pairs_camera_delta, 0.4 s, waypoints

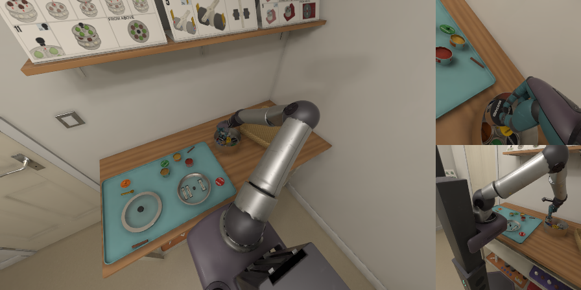R 28 -61 955, 0 64 77, -79 -47 39, 5, tips 15 30 124, 16 54 125, 7 45 63, -10 43 56, -22 42 51. Base. Camera 1706, 0 -64 -77

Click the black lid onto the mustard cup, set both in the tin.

position x=+95 y=-73 z=+63 rotation rx=+0.3 ry=+4.4 rz=+4.9 grip=-5 thumb thumb_x=+1 thumb_y=+12 thumb_z=-3 index index_x=+2 index_y=-12 index_z=-5 middle middle_x=+0 middle_y=+0 middle_z=+0 ring ring_x=+0 ring_y=+0 ring_z=+0 little little_x=+1 little_y=+0 little_z=+0
